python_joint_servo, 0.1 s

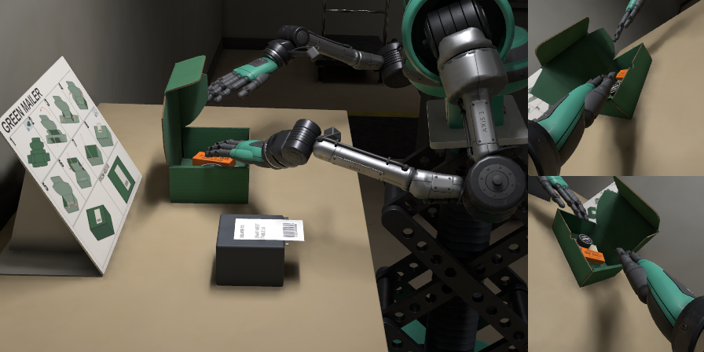R joints 23 38 -25 120 52 -58 -8, 484 -78 871, 19 22 -96, 64 71 29, 29, tips 55 104 74, 27 143 97, 5 154 102, -18 145 98, -40 123 85. L joints -17 38 14 126 74 -52 -39, 418 234 827, 27 -24 -93, -69 63 -36, 30, tips 55 -104 74, 27 -143 97, 4 -153 102, -18 -145 97, -40 -123 85. Torso joints 231. Base. Camera 172 1639 1446, 14 -91 -39, -99 -16 2
right.servo_j([0.405, 0.662, -0.437, 2.099, 0.909, -1.021, -0.146])
right.gripper.move(0.029)
right.move_thumb(0.055, 0.104, 0.074)
right.move_index(0.027, 0.143, 0.097)
right.move_middle(0.005, 0.154, 0.102)
right.move_ring(-0.018, 0.145, 0.098)
right.move_little(-0.040, 0.123, 0.085)
left.servo_j([-0.296, 0.660, 0.243, 2.193, 1.285, -0.907, -0.681])
left.gripper.move(0.030)
left.move_thumb(0.055, -0.104, 0.074)
left.move_index(0.027, -0.143, 0.097)
left.move_middle(0.004, -0.153, 0.102)
left.move_ring(-0.018, -0.145, 0.097)
left.move_little(-0.040, -0.123, 0.085)
torso.move(0.231)
base.move(0.000, 0.000, 0.000)

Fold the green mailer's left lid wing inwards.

right.servo_j([0.310, 0.677, -0.437, 2.161, 0.899, -0.950, -0.166])
right.gripper.move(0.030)
right.move_index(0.028, 0.143, 0.096)
right.move_middle(0.004, 0.154, 0.101)
right.move_ring(-0.018, 0.144, 0.099)
right.move_little(-0.040, 0.122, 0.085)
left.servo_j([-0.200, 0.747, 0.302, 2.015, 1.499, -1.020, -0.853])
left.gripper.move(0.029)
left.move_thumb(0.056, -0.104, 0.075)
left.move_index(0.027, -0.144, 0.097)
left.move_middle(0.004, -0.153, 0.101)
left.move_little(-0.040, -0.123, 0.084)
torso.move(0.230)
